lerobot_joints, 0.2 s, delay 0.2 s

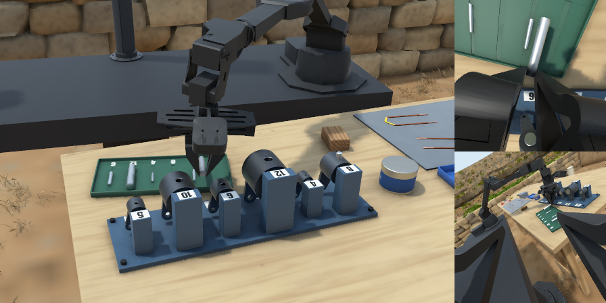R joints 4 -24 163 106 70 51, 262 -272 197, 36 93 -8, 91 -37 -20, 66. L joints 40 56 37 5 89 31, 487 87 42, -9 -5 -99, 15 99 -6, 10. Camera 1215 -41 480, -86 20 -48, 22 97 1
{"right_j1.pos": 3.6, "right_j2.pos": -24.3, "right_j3.pos": 162.8, "right_j4.pos": 105.8, "right_j5.pos": 70.5, "right_j6.pos": 51.1, "right_grip.pos": 100, "left_j1.pos": 39.9, "left_j2.pos": 55.7, "left_j3.pos": 37.2, "left_j4.pos": 5.5, "left_j5.pos": 89.3, "left_j6.pos": 31.1, "left_grip.pos": 15}

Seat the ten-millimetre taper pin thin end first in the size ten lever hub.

{"right_j1.pos": 3.6, "right_j2.pos": -24.3, "right_j3.pos": 162.8, "right_j4.pos": 105.8, "right_j5.pos": 70.5, "right_j6.pos": 51.1, "right_grip.pos": 100, "left_j1.pos": 48.6, "left_j2.pos": 48.9, "left_j3.pos": 41.3, "left_j4.pos": -20.6, "left_j5.pos": 80.7, "left_j6.pos": 52.4, "left_grip.pos": 0}
